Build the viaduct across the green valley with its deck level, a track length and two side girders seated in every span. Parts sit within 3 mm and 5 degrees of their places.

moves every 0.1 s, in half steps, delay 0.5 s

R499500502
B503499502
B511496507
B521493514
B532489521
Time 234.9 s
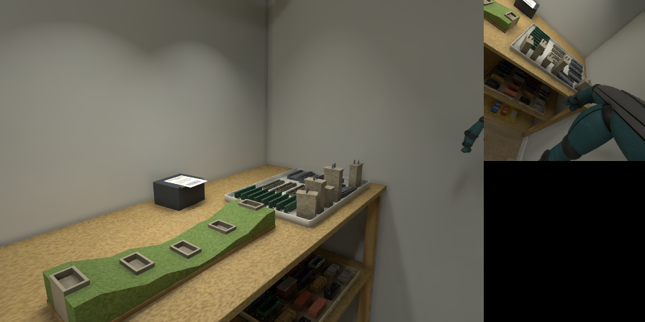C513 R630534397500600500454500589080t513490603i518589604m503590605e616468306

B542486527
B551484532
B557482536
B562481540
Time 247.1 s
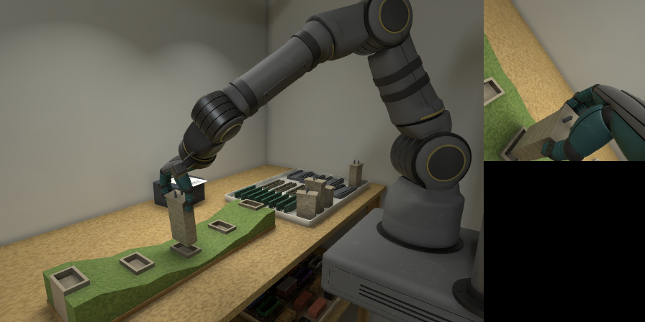C513 R469555389501598520424487564044t512511604i517568605m503568606e557475384

R504500504489500503500
R504500513482500504500
R504500518480500505500
R505504520480500505500
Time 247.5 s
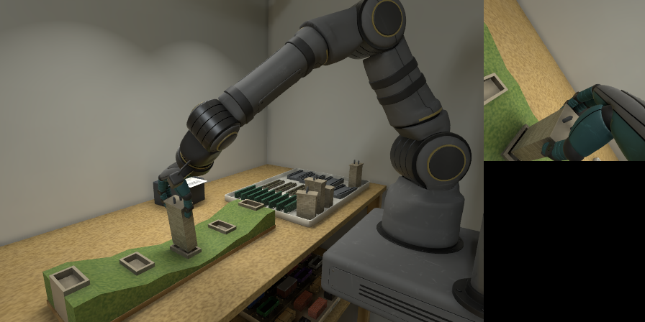C513 R468558389502598522425487565044t512511604i517568605m503568606e554477384

R507506521483500505500
R505512517
R504512513
hold
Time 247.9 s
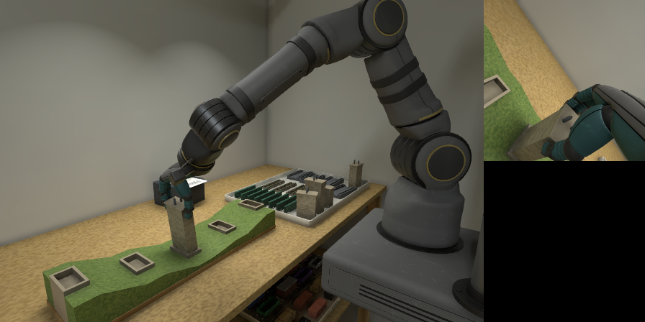C513 R469558389501599516425490565044t512511604i517568605m503568605e556476385

hold
R500500503
hold
hold
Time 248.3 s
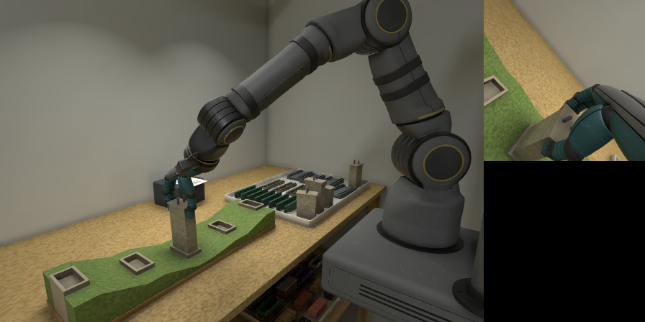C513 R469560391498600505425495566044t512511604i517568605m503568605e558474387

Rt502522496i500486498m501491498
Rt501507500i500495500m500497500
Rt500499500i500501500m500501500
Rt500499500
Rt500499500i500502500m500502500
Rt500499500i500503500m500503500
Rt500494500i500506500m500506500
Rt500489499i500510500m500510500
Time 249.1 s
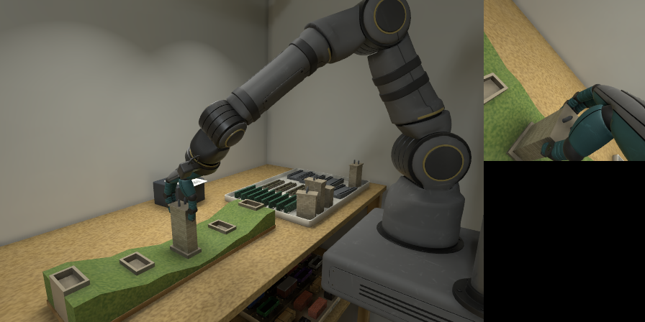C513 R470561392498600505425495566045t513510605i517568605m504568606e558475387

Rt500492500i500507500m500507500
Rt500497500i500503500
R501496501
R501484501
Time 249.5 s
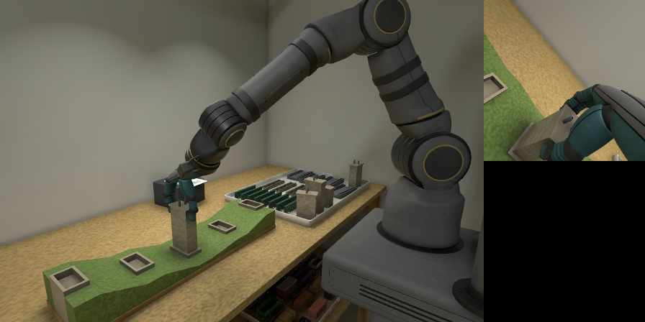C513 R470561392498600505425495566050t513508605i517570605m503570606e558475387

R501468501t500501500
R503448506
R507438507
R518438519499500501500
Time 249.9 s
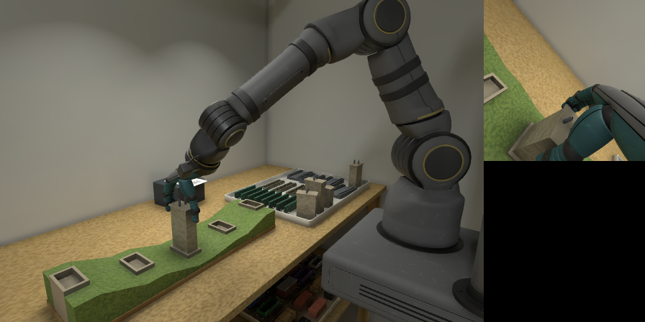C513 R470561392498600505425495566068t513499604i517579605m503579606e558475387

R535446533496500501500
R557458554
R575468569497500503500
R586484578496502504500
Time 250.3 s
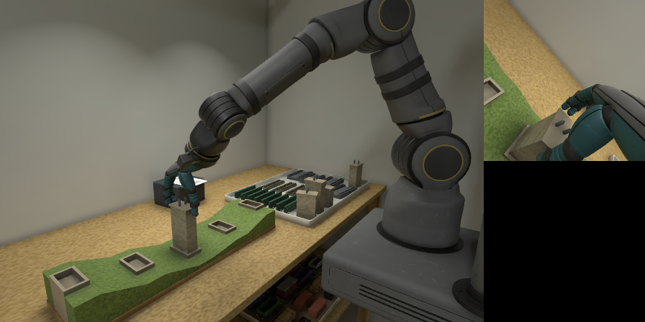C513 R470556392498600505425495566066t512500604i517579606m503579606e560473387

R589496581496502504500
R587508580496500504500
R583516578497500503500
R578524572496500501500
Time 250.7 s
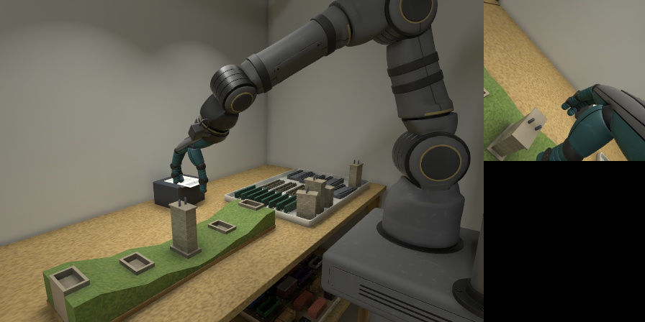C513 R475546397497600504425495566066t513500604i517579606m503579606e570470387

R568528565
R554530551499500501500
R543530539
R531526529
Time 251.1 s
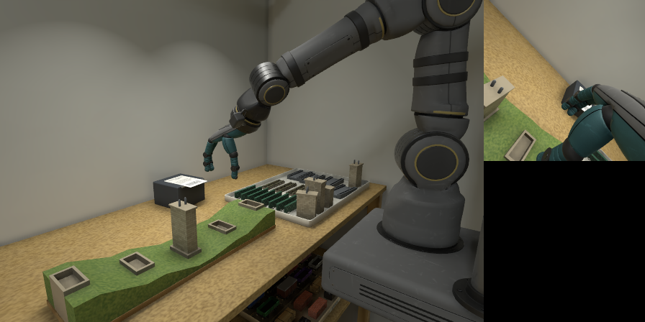C513 R491545411494600501425495566066t512500604i517579606m503579606e586467384

R519520520
R511512512
R504506504
hold
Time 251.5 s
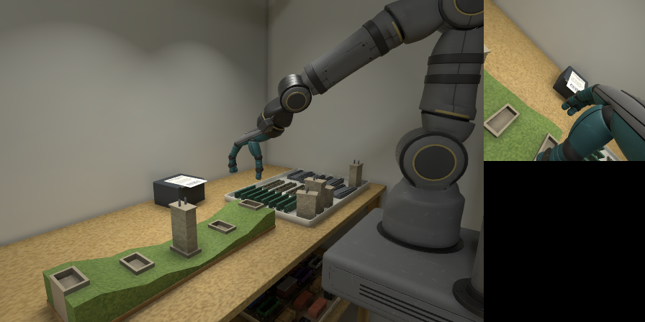C513 R504549423493600499425495566066t512500604i517579606m503579606e593468383

hold
hold
hold
hold
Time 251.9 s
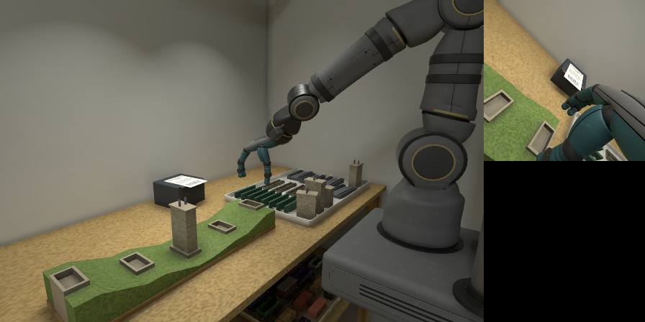C513 R509554427492600499425495566066t512500604i517579606m503579606e594468383

R499500501
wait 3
B496502500
B487507501
B477511502
R502498496500500500500 B474512503
B482508502
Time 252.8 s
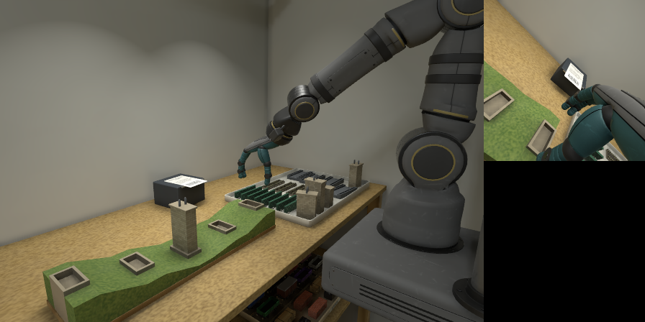C513 R509554427492600500425495566066t512500604i517579606m503579606e594468383

hold
hold
hold
hold
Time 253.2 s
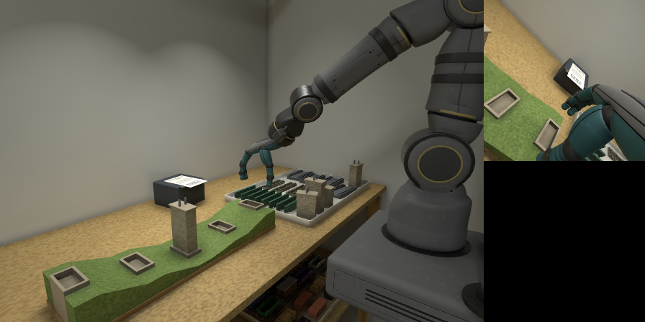C513 R510554422493600499425495566066t512500604i517579606m503579606e596468378

hold
hold
R501498504
R507492516
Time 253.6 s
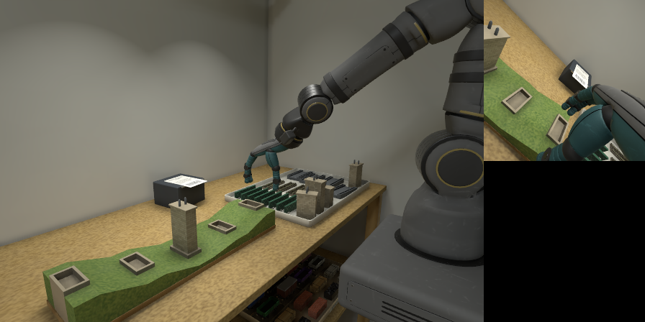C513 R512554417493600499425495566066t512500604i517579606m503579606e597468373

R510484531
R513476560499500501500
R513474587497500503500
R520478608497500503500
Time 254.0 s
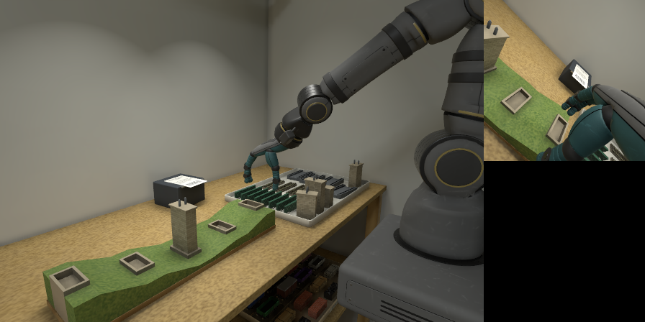C513 R512554417493600499425495566066t512500604i517579606m503579606e597468373

R529484615497500503500
R548490606497500503500
R563496589497500503500
R586504565496502504500
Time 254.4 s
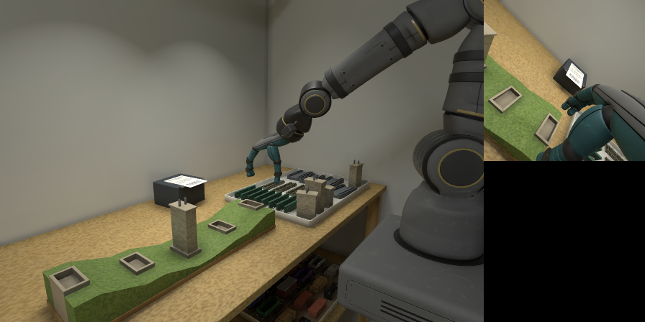C513 R514551424492600499425495566066t512500604i517579606m503579606e599468375

R604510542
R611516519497500503500
R607518506497500503500
R591518500
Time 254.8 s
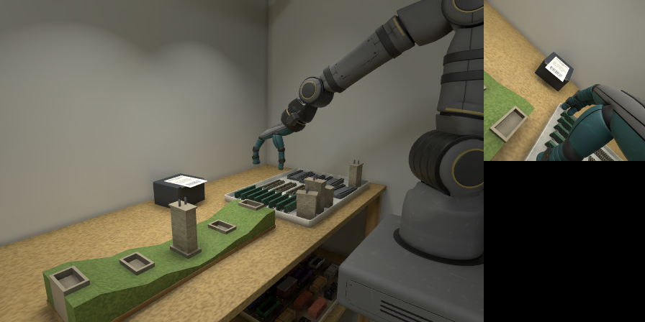C513 R520548443490599496425495566066t512500604i517579606m503579606e597468381

R574518499
R552518503
R535516505
R517510506
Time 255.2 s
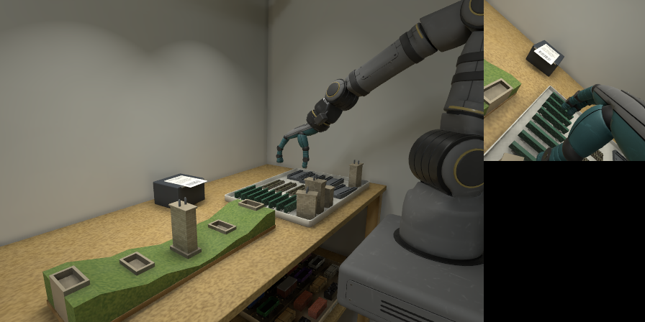C513 R539550449487599494425495566066t512500604i517579606m503579606e608470383

hold
hold
R499500501
hold
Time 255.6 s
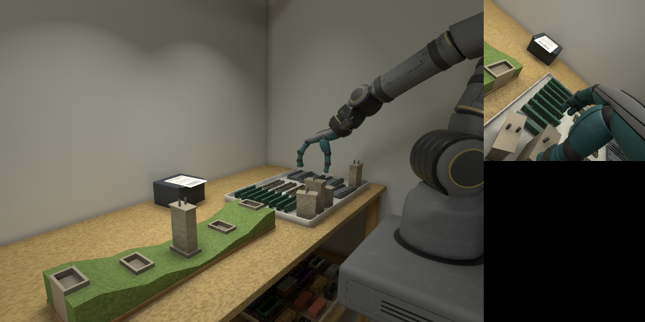C513 R552553449486599493426494567066t512500604i517579606m503579606e619473380

R499502501
R499514501
R497526503
R499538501
R500540503
R500538503
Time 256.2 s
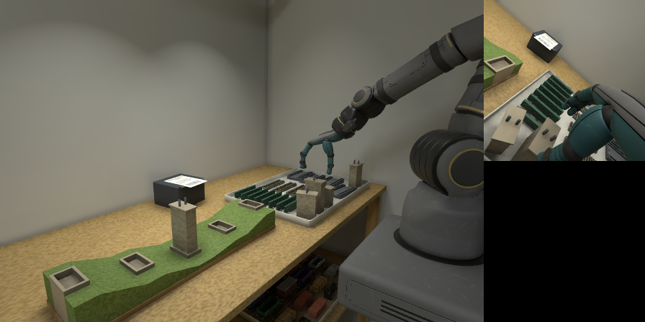C513 R553554450487599493426495567066t512500604i517579606m503579606e620474380

R499534501
R499528501
R500520500
R500512500
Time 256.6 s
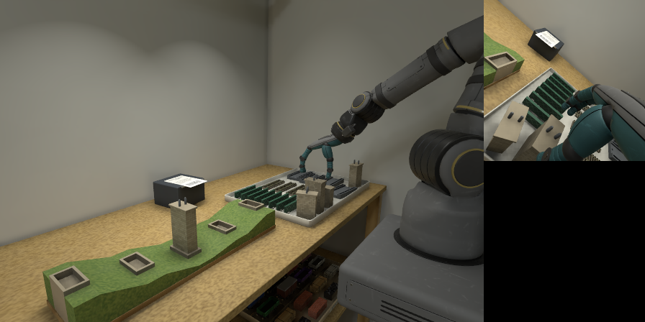C513 R553558450487599493426495567066t512500604i517579606m503579606e620474383

hold
R499500501
hold
hold
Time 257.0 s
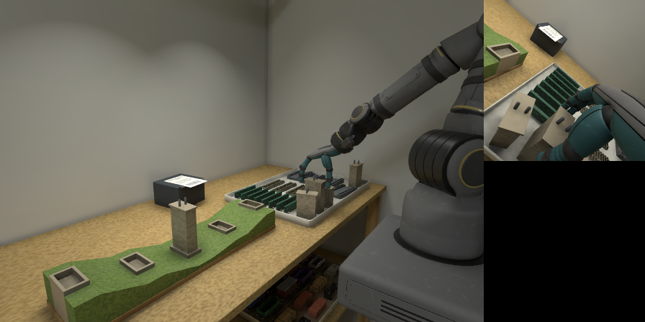C513 R553565450487599493426495567066t512500604i517579606m503579606e620475388

Rt500505500i500496500m500496500
hold
Rt500505500i500496500m500496500
Rt500505500i500496500m500495500
Rt500505500i500496500m500495500
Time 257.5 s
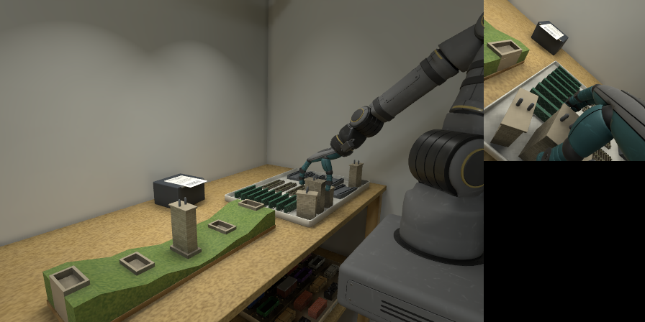C513 R553566450487599493426495567066t512500604i517579606m503579606e621475389

Rt500504500i500496500m500495500
Rt500504500i500496500m500495500
Rt500504500i500496500m500495500
Rt500499500i500495500m500499500
Rt500506500i500497500m500498499
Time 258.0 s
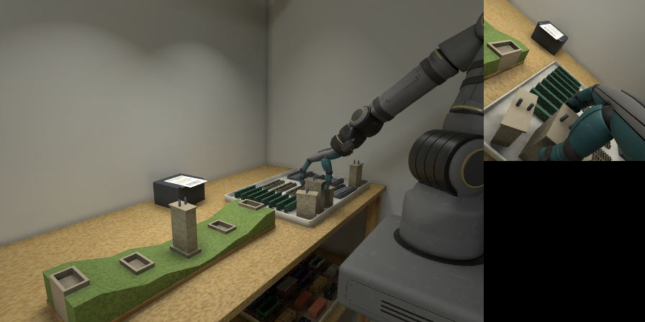C513 R553566450487599493426495567055t513506605i517574606m503574606e621475389

Rt501517498i500492499m500495498
Rt502528495i500486498m500492498
R499490501t502528494i500484497m500491498
R499474501t502528493i500482497m500489498
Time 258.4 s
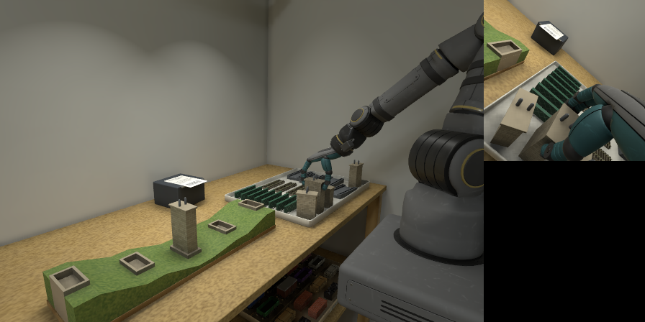C513 R553566450487599493426495567047t513509605i517569606m503569606e621475389

R497448503
R490426504501500499500
R476412506503500500500
R453412511504500499500
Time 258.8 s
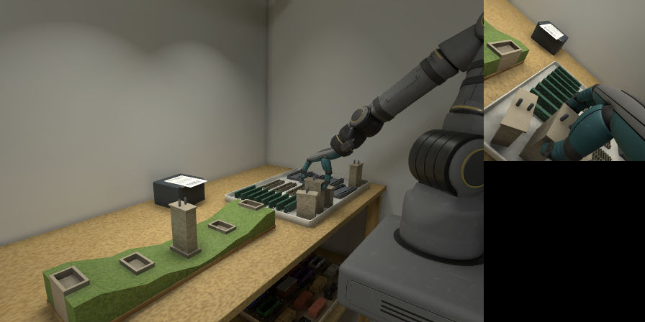C513 R553566450487599493426495567045t513511605i518568605m503568605e621475389

R428422511504500499500
R402438507506498497500
R386456496507498499500
R377476481508498500500
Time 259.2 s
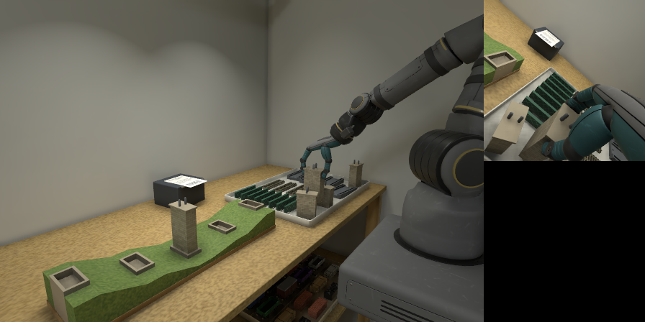C513 R552556450487599494426495567044t513511604i518568605m503568605e619474383

R378492464508500500500
R383508449510500499500
R393518433510500499500
R402526420508500500500
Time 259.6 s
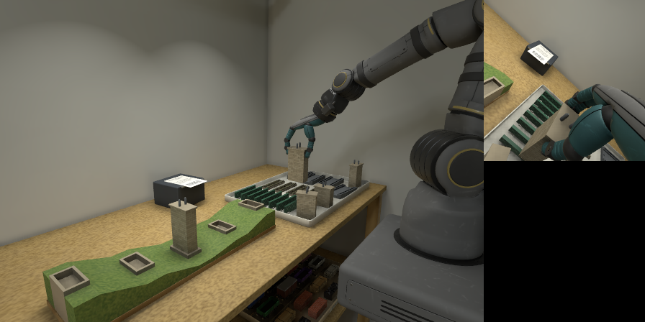C513 R538542452489599497425494566044t513511604i518568605m503568605e611470380

R412530410507500499500
R419534403506498500500
R428536403506498500500
R436536406506500500500
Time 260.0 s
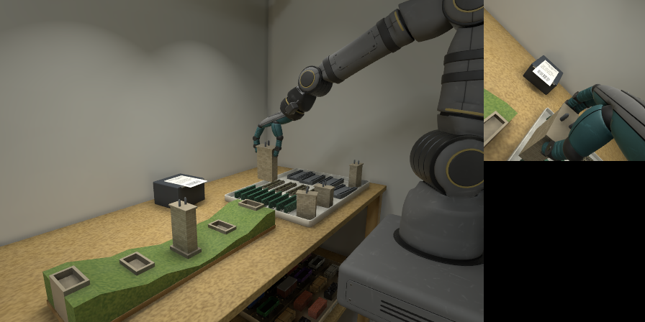C513 R516541445490599503425491566044t513511604i518568605m503568605e597468380

R446534416
R454528431
R463522449
R471516467
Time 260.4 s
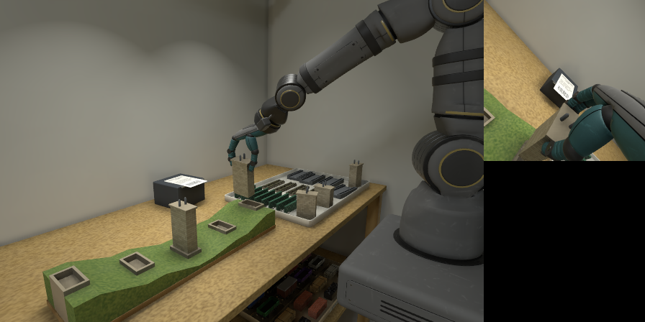C513 R500547429491599508424488565044t513511604i518568605m503568605e588467379

R481510483
hold
hold
R501500501
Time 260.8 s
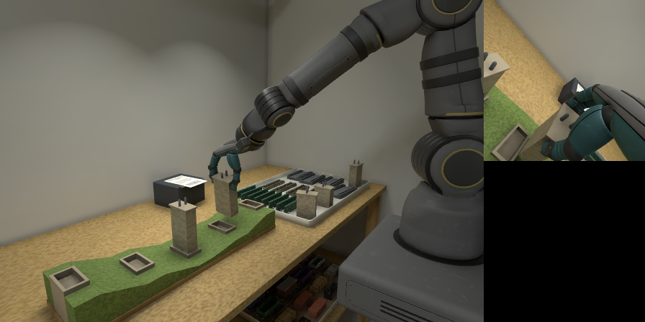C513 R490553414492599510425487564044t513511604i518568605m503568605e581468379

hold
hold
hold
R503504503501498499500
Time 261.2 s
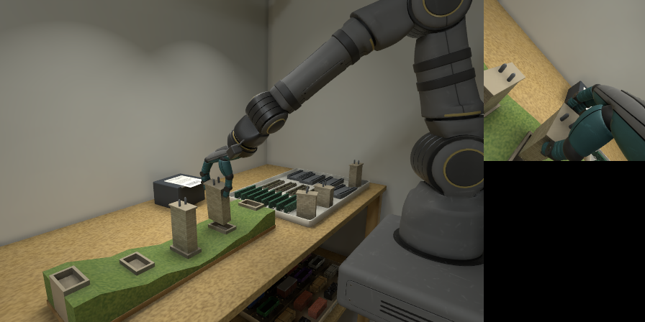C513 R486555410492599510425487564044t513511604i518568605m503568605e577469379

R506510503
R504512502
R503510500
R502506496
R502504493499500499500
